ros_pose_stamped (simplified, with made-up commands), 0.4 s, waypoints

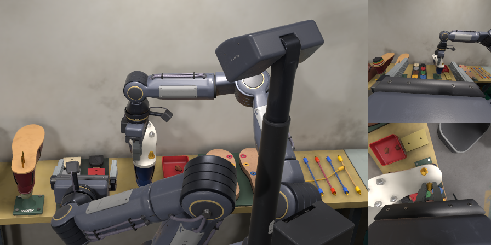R 530 -47 181, 0 0 -100, -73 68 0, 15. L 321 224 373, 81 -59 -7, -59 -81 2, 110. Base. Camera -707 751 1207, 67 -52 -53, -60 -80 4
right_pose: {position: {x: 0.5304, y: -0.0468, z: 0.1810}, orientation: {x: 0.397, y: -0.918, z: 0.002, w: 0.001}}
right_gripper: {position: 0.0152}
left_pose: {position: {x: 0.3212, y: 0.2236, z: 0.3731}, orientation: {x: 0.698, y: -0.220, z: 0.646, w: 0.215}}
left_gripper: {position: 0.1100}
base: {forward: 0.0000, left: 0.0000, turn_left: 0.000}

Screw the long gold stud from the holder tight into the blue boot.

right_pose: {position: {x: 0.5312, y: -0.0464, z: 0.1811}, orientation: {x: -0.050, y: -0.999, z: 0.002, w: -0.001}}
right_gripper: {position: 0.0002}
left_pose: {position: {x: 0.3211, y: 0.2238, z: 0.3731}, orientation: {x: 0.698, y: -0.220, z: 0.647, w: 0.215}}
